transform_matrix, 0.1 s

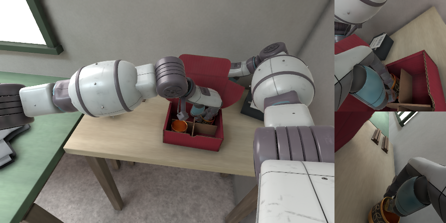R 930 -158 54, 24 21 -95, -7 98 20, 0, tips 21 48 154, 30 68 156, 6 67 155. L 713 -142 63, 22 3 -98, -61 79 -12, 1, tips 21 -46 152, 29 -67 154, 7 -68 154. Base. Camera 251 -167 522, 67 24 -70, 37 -93 3
right matrix: -0.968 -0.074 0.241 0.930 -0.022 0.977 0.210 -0.158 -0.251 0.198 -0.947 0.054; gripper: 0.000; thumb: 0.021 0.048 0.154; index: 0.030 0.068 0.156; middle: 0.006 0.067 0.155
left matrix: -0.764 -0.607 0.220 0.713 -0.617 0.786 0.025 -0.142 -0.189 -0.117 -0.975 0.063; gripper: 0.001; thumb: 0.021 -0.046 0.152; index: 0.029 -0.067 0.154; middle: 0.007 -0.068 0.154
base: 0.000 0.000 0.000

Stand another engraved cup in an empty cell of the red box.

right matrix: -0.968 -0.074 0.241 0.930 -0.023 0.977 0.210 -0.158 -0.251 0.198 -0.948 0.053; thumb: 0.023 0.070 0.145; index: 0.029 0.055 0.150; middle: 0.006 0.062 0.151
left matrix: -0.764 -0.607 0.221 0.713 -0.617 0.786 0.024 -0.142 -0.188 -0.118 -0.975 0.063; gripper: 0.000; thumb: 0.021 -0.045 0.152; index: 0.029 -0.068 0.154; middle: 0.007 -0.069 0.154
